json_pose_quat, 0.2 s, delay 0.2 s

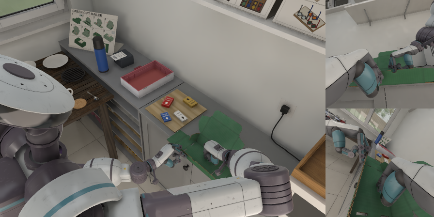R 701 -23 818, 8 31 -95, 19 93 32, 0, tips 30 53 100, 26 59 153, 8 54 93. L 602 47 840, 78 -31 -54, -62 -29 -73, 0, tips 29 -54 100, 26 -56 152, 8 -54 93. Base. Camera 6 -515 1958, 46 56 -69, 76 -64 -1
{"right": {"position": [0.701, -0.023, 0.818], "rotation": [0.023, 0.098, 0.982, 0.161], "gripper": 0.000, "thumb": [0.030, 0.053, 0.100], "index": [0.026, 0.059, 0.153], "middle": [0.008, 0.054, 0.093]}, "left": {"position": [0.602, 0.047, 0.840], "rotation": [0.157, -0.663, 0.574, -0.453], "gripper": 0.000, "thumb": [0.029, -0.054, 0.100], "index": [0.026, -0.056, 0.152], "middle": [0.008, -0.054, 0.093]}, "base": [0.000, 0.000, 0.000]}

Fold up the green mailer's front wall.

{"right": {"position": [0.701, -0.022, 0.803], "rotation": [0.023, 0.098, 0.983, 0.154], "thumb": [0.030, 0.055, 0.100], "index": [0.025, 0.062, 0.154]}, "left": {"position": [0.649, 0.048, 0.828], "rotation": [0.158, -0.664, 0.574, -0.453], "thumb": [0.029, -0.055, 0.099], "index": [0.025, -0.064, 0.155], "middle": [0.009, -0.054, 0.093]}}
